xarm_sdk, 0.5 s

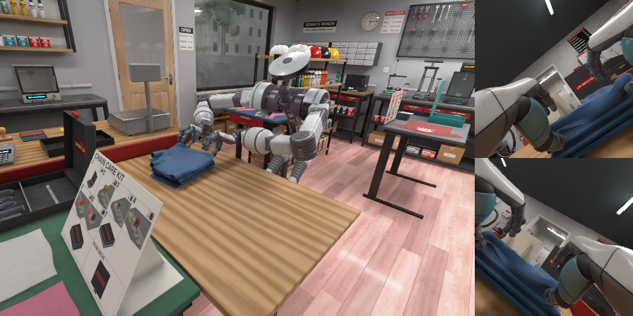R 729 -312 94, 82 10 -56, 54 20 82, 48, tips 21 24 153, 29 92 154, 6 92 155. L 717 -136 92, 83 -1 -56, -56 3 -83, 55, tips 21 -16 154, 30 -91 155, 6 -92 154. Base. Camera 1593 696 572, -74 -54 -39, -60 80 5
right.set_servo_cartesian([729.4, -312.3, 94.3, 124.5, 6.3, 101.3])
right.set_gripper_position(342)
right.move_thumb(21.3, 23.9, 152.9)
right.move_index(29.5, 92.2, 154.3)
right.move_middle(5.8, 92.2, 154.5)
left.set_servo_cartesian([717.0, -136.2, 92.1, -124.4, 0.8, -91.4])
left.set_gripper_position(391)
left.move_thumb(21.1, -16.4, 153.7)
left.move_index(29.7, -91.5, 154.5)
left.move_middle(5.6, -91.6, 154.5)
base.move(0.0, 0.0, 0.0)

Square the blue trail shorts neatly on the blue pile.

right.set_servo_cartesian([699.4, -313.8, 98.5, 124.5, 6.3, 101.3])
right.set_gripper_position(340)
right.move_thumb(21.2, 23.8, 152.9)
right.move_index(29.3, 92.6, 153.9)
right.move_middle(5.9, 92.7, 154.4)
left.set_servo_cartesian([687.1, -137.8, 95.9, -124.4, 0.8, -91.4])
left.set_gripper_position(340)
left.move_thumb(21.1, -23.9, 153.5)
left.move_middle(5.6, -92.2, 153.8)
base.move(0.0, 0.1, 0.0)
